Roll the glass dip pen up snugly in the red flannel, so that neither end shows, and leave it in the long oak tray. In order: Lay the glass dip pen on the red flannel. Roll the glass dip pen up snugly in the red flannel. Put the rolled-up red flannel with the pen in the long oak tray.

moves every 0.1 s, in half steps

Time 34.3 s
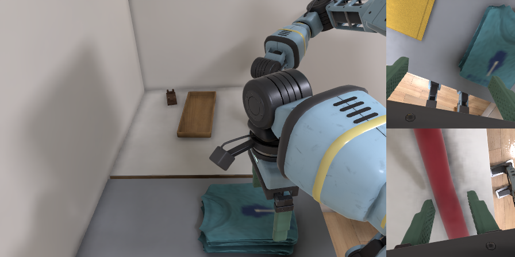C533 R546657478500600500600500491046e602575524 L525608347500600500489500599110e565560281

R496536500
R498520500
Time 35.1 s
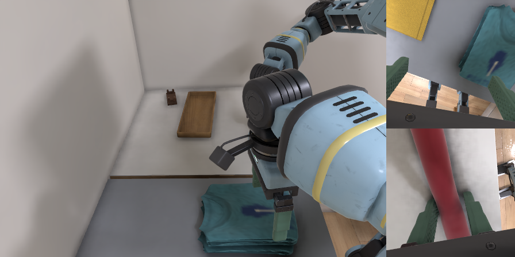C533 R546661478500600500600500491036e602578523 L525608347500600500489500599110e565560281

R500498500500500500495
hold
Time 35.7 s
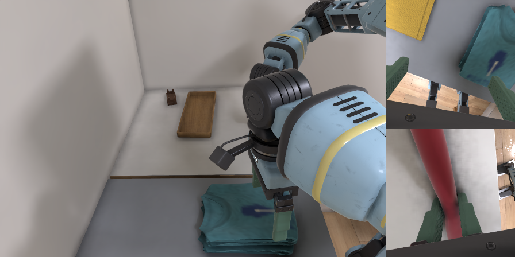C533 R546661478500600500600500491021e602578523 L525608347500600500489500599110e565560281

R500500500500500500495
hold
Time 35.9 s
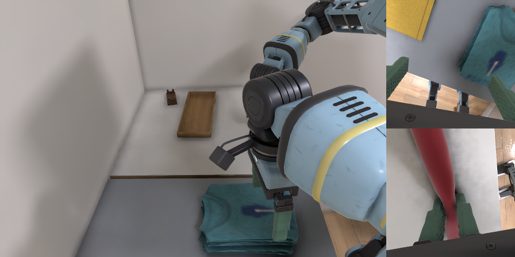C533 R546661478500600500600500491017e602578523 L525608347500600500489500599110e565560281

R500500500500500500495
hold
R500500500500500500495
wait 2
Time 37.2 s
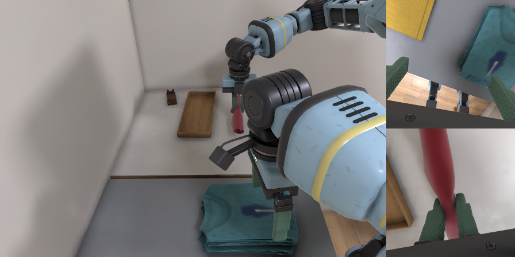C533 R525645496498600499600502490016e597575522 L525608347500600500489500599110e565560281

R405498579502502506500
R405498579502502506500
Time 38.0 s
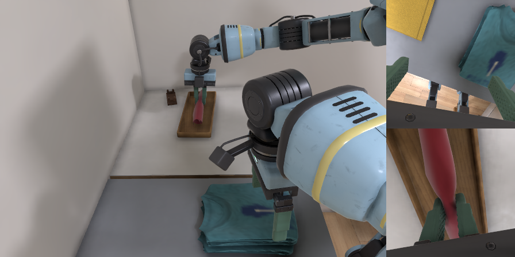C533 R495649518494600500599506489016e574585506 L524608347500600500489500599110e565560281

hold
hold
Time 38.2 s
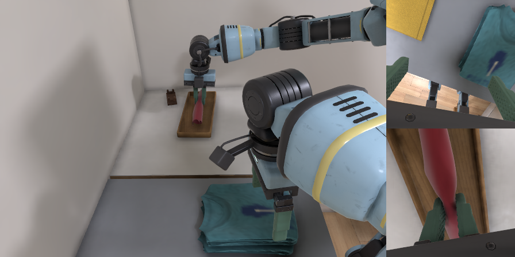C533 R495649518493600501599507489016e574585506 L525608347500600500489500599110e565560281

hold
hold
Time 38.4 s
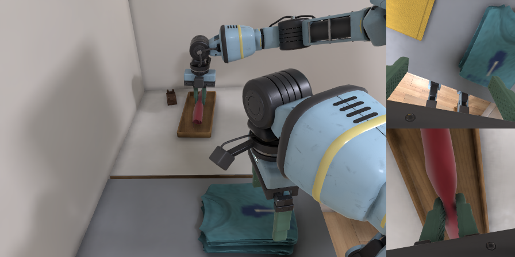C533 R495649518493600501599507489016e574585506 L525608347500600500489500599110e565560281

hold
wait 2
R504518504500502500500
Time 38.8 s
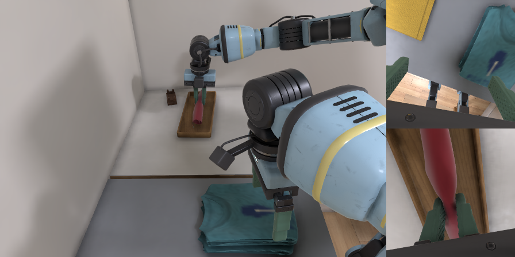C533 R495649518493600501599507489016e574585506 L525608347500600500489500599110e565560281

R506534506
R498536506
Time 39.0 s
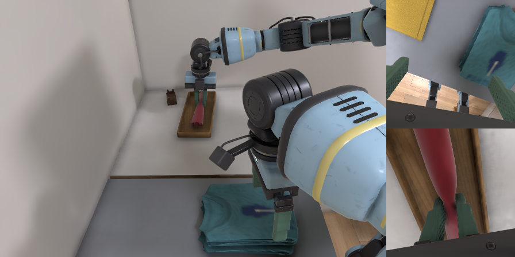C533 R495652519494600501599506488016e574587506 L525608347500600500489500599110e565560281

R486528505500500502500
R480522501
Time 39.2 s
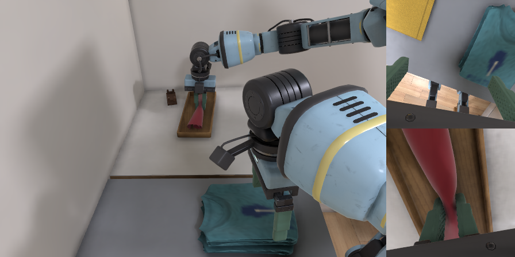C533 R494656519493600501599507488016e572588503 L525608347500600500489500599110e565560281

R480520501
R480514501
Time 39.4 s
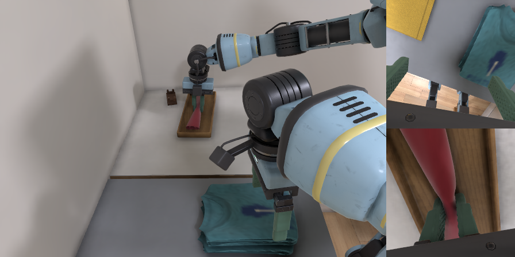C533 R492658520493600501599507488016e569588500 L525608347500600500489500599110e565560281

R484510501500500500522
hold
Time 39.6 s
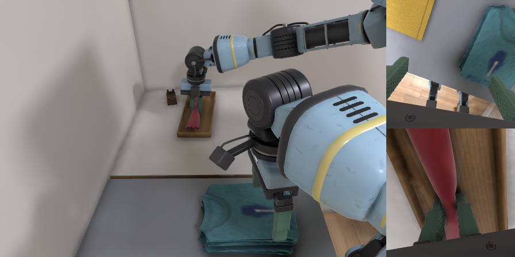C533 R490659520493600500599507488024e566588497 L525608347500600500489500599110e565560281

R498502502
R500500502
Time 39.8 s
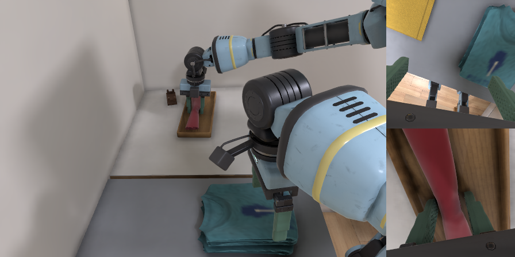C533 R490659520493600500599507488038e565588497 L525608347500600500489500599110e565560281

hold
hold
hold
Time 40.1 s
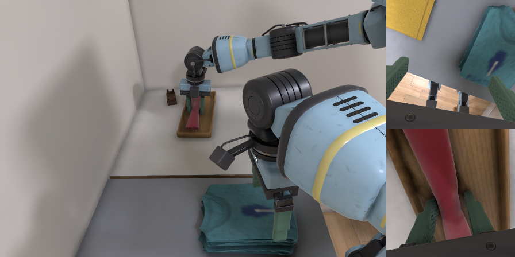C533 R490659520493600501599507488038e565588497 L525608347500600500489500599110e565560281

R502476500
R506450500500500500540
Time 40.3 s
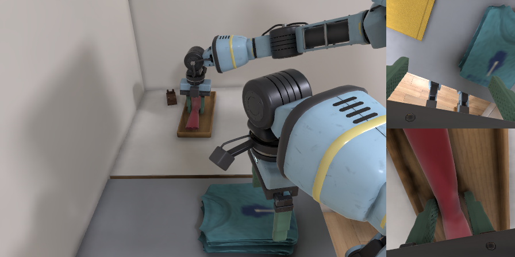C533 R490657520493600501599507488038e566588498 L524608347500600500489500599110e565560281

R520430499500500500540
R540422497500500500540
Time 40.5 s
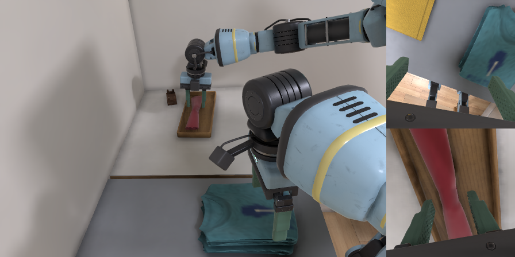C533 R491650520493600501599507488054e570585503 L525608347500600500489500599110e565560281

R562422496500500500540
R578430495498500498540
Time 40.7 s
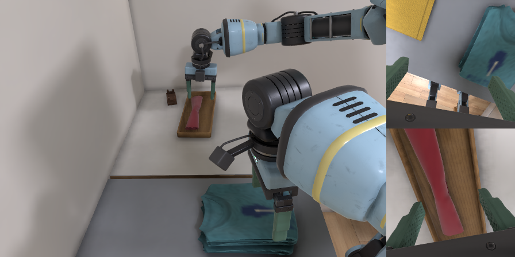C533 R498641519492600502599508488082e578582511 L525608347500600500489500599110e565560281

R586434492498500498528
R586434492
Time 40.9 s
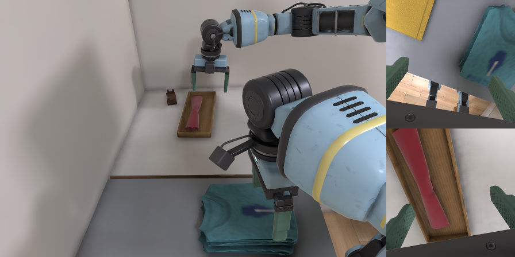C533 R504636519493600501599507488104e588577518 L525608347500600500489500599110e565560281

R574444493
R560454496
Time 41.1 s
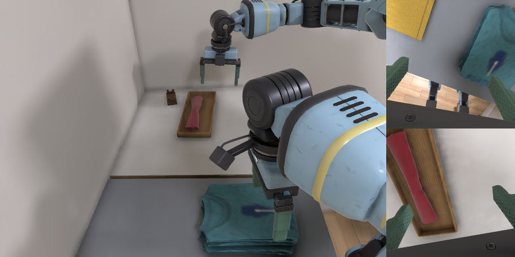C533 R515628518492600502599508488110e596572522 L525608347500600500489500599110e565560281

R536474498
R512490499
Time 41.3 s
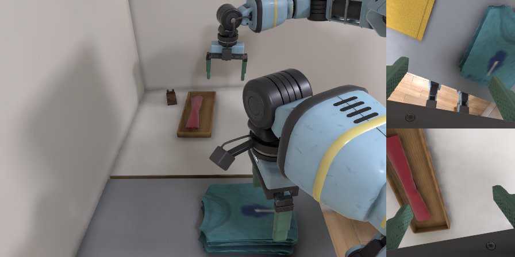C533 R520624517493600501599508488110e600568524 L525608347500600500489500599110e565560281

hold
R500500500
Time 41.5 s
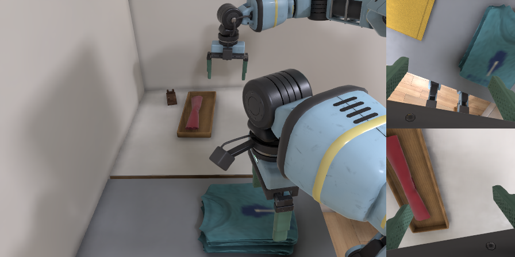C533 R520624517493600501599507488110e600568524 L525608347500600500489500599110e565560281

hold
hold
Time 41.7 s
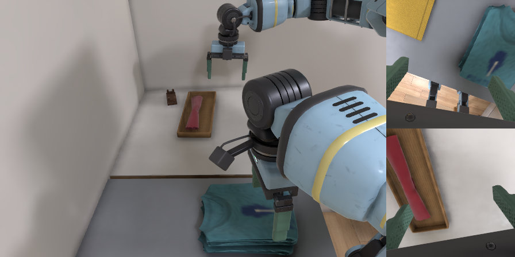C533 R520624517493600501599507488110e600568524 L525608347500600500489500599110e565560281

hold
hold
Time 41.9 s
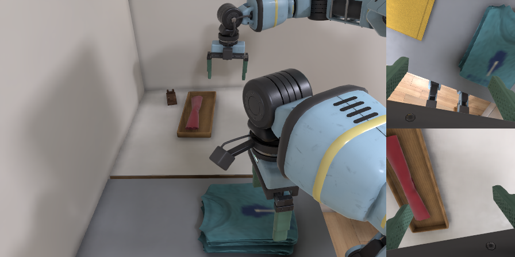C533 R520624517493600501599507488110e600568524 L525608347500600500489500599110e565560281

hold
hold
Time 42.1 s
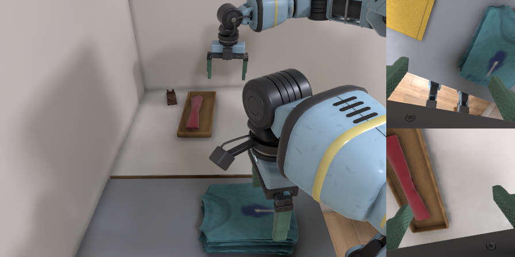C533 R520624517493600501599507488110e600568524 L525608347500600500489500599110e565560281

hold
hold
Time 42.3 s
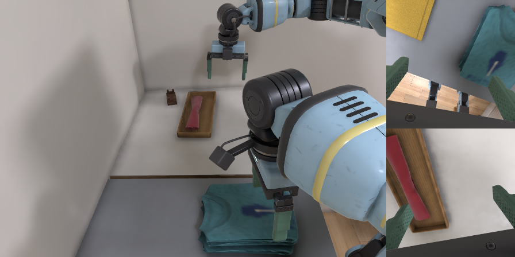C533 R520624517493600501599507488110e600568524 L525608347500600500489500599110e565560281

hold
hold
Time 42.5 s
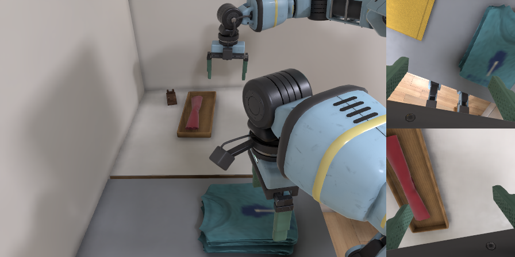C533 R520624517493600501599507488110e600568524 L525608347500600500489500599110e565560281

done
